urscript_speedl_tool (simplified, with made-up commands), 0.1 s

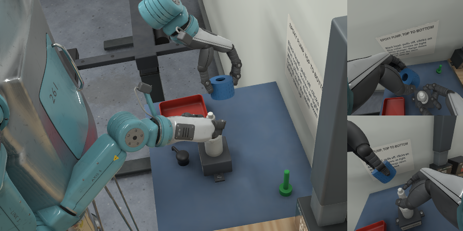R -19 792 733, 32 61 73, 92 0 -40, 20, tips 15 22 125, 16 71 125, 6 44 74. L 14 719 775, 6 93 -37, -86 -15 -49, 45, tips 16 -16 124, 22 -76 125, 4 -76 125. Camera 955, -9 72 69, 99 13 0

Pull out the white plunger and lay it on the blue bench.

right: speedl(in_tool([0.000, 0.000, 0.000, 0.00, 0.00, 0.00]), a=5)
right: rq_move(201)
right: set_thumb([0.000, 0.000, 0.000])
right: set_index([0.000, 0.000, 0.000])
right: set_middle([0.000, 0.000, 0.000])
left: speedl(in_tool([-0.030, -0.062, -0.012, -0.28, 0.37, 0.51]), a=5)
left: rq_move(175)
left: set_thumb([0.000, 0.000, 0.000])
left: set_index([0.000, 0.000, 0.000])
left: set_middle([0.000, 0.000, 0.000])
